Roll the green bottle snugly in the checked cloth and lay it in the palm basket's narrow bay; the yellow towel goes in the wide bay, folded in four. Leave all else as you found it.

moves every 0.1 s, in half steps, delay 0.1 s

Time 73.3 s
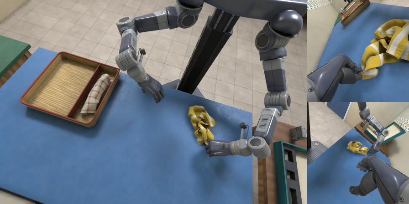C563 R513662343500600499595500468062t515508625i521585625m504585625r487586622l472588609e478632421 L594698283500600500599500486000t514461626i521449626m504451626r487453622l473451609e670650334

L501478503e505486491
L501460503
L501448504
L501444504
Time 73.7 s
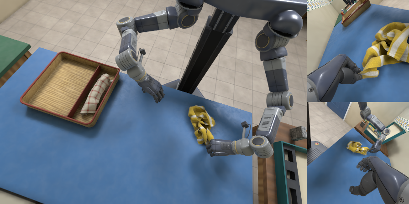C563 R513662343500600499595500468062t515508625i521585625m504585625r487586622l472588609e478632421 L594693283500600500599500486000t514461626i521449626m504451626r487453622l473451609e671648333

L501444504
L501456504
L503472503
L501488503
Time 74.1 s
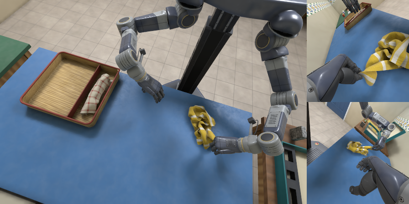C563 R513662343500600499595500468062t515508625i521585625m504585625r487586622l472588609e478632421 L594682284500600500599500486000t514461626i521449626m504451626r487453622l473451609e672645331

L502496501
hold
hold
hold
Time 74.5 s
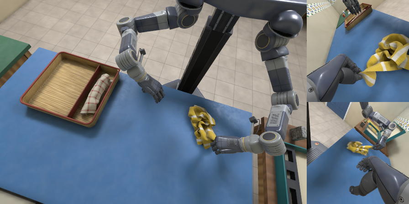C563 R513662343500600499595500468062t515508625i521585625m504585625r487586622l472588609e478632421 L594680284500600500599500486000t514461626i521449626m504451626r487453622l473451609e672644331

hold
hold
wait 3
Ri500499500m500499500r500499500l500499500 L499496502
R498500506t500504500i500494500m500495500r500495500l500494500 L495484507
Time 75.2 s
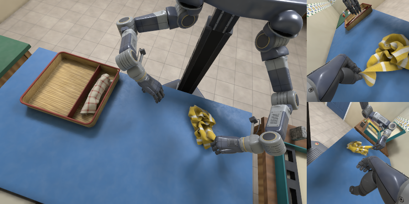C563 R513662343500600499595500468062t515508625i521585625m504585625r487586622l472587609e478632421 L594680284500600500599500486000t514461626i521449626m504451626r487453622l473451609e672644331

R493500508 L491470514501500503500
R486500514t500504500i500495500m500495500r500495500l500496500 L484448522502502507500e501482492
R481500518t500504500r500497500 L477428528501504509500e500476487
R477502522500502500500t500507500i500496500 L471418532501504509500e495474485
